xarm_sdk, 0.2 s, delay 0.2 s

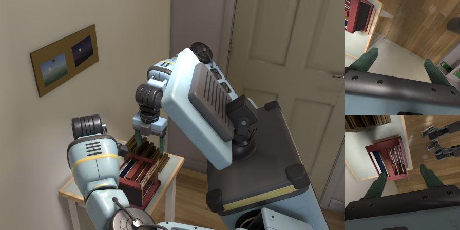R 400 -195 1054, 0 -1 -100, -95 31 0, 80. L 523 66 1090, 0 0 -100, 0 100 0, 110. Base. Camera 267 721 1770, 5 -84 -53, -100 -8 3
right.set_servo_cartesian([400.4, -195.0, 1053.9, 180.0, -0.4, -108.0])
right.set_gripper_position(621)
left.set_servo_cartesian([523.1, 65.9, 1090.2, -180.0, 0.0, -179.9])
left.set_gripper_position(850)
base.move(0.0, 0.0, 0.0)

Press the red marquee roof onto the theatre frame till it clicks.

right.set_servo_cartesian([398.8, -193.8, 1055.9, 179.9, -0.4, -107.9])
left.set_servo_cartesian([523.4, 66.1, 1090.0, -180.0, 0.0, -180.0])
base.move(-0.1, 0.0, 0.0)
